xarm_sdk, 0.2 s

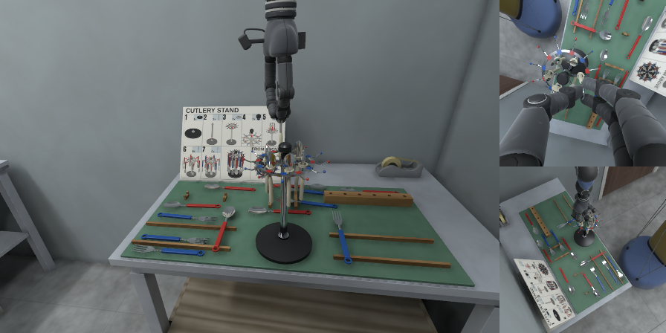R 653 -295 359, -1 -1 -100, 97 25 -1, 0, tips 0 -10 175, 15 8 177, -15 7 177. Base. Camera 76 -320 504, 88 16 -44, 15 -99 -5
arm.set_servo_cartesian([652.7, -295.1, 359.3, -179.4, 0.3, 104.6])
arm.set_gripper_position(0)
arm.move_thumb(0.0, -9.6, 175.4)
arm.move_index(15.2, 7.8, 176.9)
arm.move_middle(-15.2, 7.0, 177.3)
base.move(0.0, 0.0, 0.0)

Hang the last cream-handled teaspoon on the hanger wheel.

arm.set_servo_cartesian([654.0, -294.5, 333.9, -177.2, 0.3, 104.7])
arm.move_thumb(0.0, 1.2, 170.3)
arm.move_index(15.2, -0.4, 173.4)
arm.move_middle(-15.2, -1.2, 173.8)
